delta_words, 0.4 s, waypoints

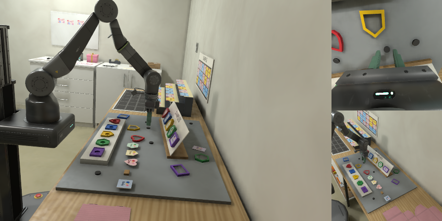R -42 438 1224, 0 100 0, 1 0 100, 33. Base. Camera 487, 3 29 96, 99 -10 0

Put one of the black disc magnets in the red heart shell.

R down 19 away 1 B500499500
